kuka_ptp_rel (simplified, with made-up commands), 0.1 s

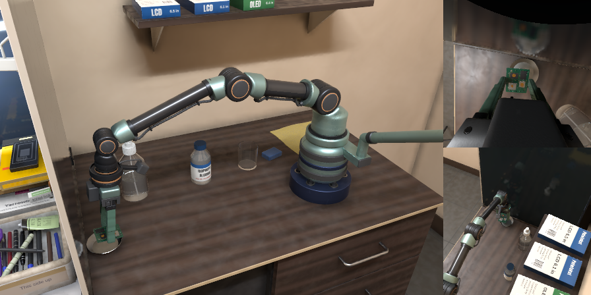R joints -2 68 41 63 -3, 611 22 793, 13 0 -99, 9 -100 1, 49. Camera 618 741 1421, -33 -79 -52, -92 38 0

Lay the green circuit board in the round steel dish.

PTP_REL {A1 0.18, A2 2.02, A3 -2.24, A4 -0.27, A5 0.76}
GRIP(46.3)
